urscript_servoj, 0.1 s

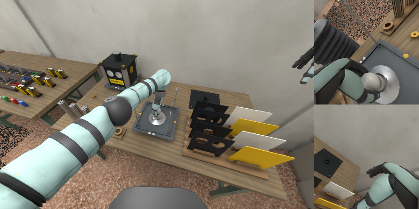R joints 90 105 -59 113 -131 106 -153, 442 -420 1206, 0 0 -100, 87 -50 0, 81, tips 13 -10 103, 18 89 104, 3 90 105. L joints 85 0 -58 20 117 -124 -118, 554 17 877, 29 -8 -95, 92 -26 31, 40, tips 14 -13 105, 18 -67 106, 3 -66 106. Torso joints 267. Base. Head 2 42. Camera 129 0 1393, 67 3 -74, 3 -100 -1
servoj([1.5792, 1.8240, -1.0233, 1.9780, -2.2817, 1.8574, -2.6638]) # right
rq_move(0) # right
set_thumb([0.013, -0.010, 0.103]) # right
set_index([0.018, 0.089, 0.104]) # right
set_middle([0.003, 0.090, 0.105]) # right
servoj([1.4809, 0.0069, -1.0127, 0.3465, 2.0471, -2.1652, -2.0640]) # left
rq_move(127) # left
set_thumb([0.014, -0.013, 0.105]) # left
set_index([0.018, -0.067, 0.106]) # left
set_middle([0.003, -0.066, 0.106]) # left
set_torso([0.267])
set_base([0.000, 0.000, 0.0000])
set_head([0.0327, 0.7297])

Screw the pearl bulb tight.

servoj([1.4781, 0.0134, -1.0123, 0.3631, 2.0504, -2.1727, -2.0541]) # left
rq_move(111) # left
set_thumb([0.014, -0.009, 0.105]) # left
set_index([0.018, -0.070, 0.106]) # left
set_middle([0.003, -0.070, 0.106]) # left
set_base([0.000, 0.000, 0.0005])
set_head([0.0346, 0.7291])
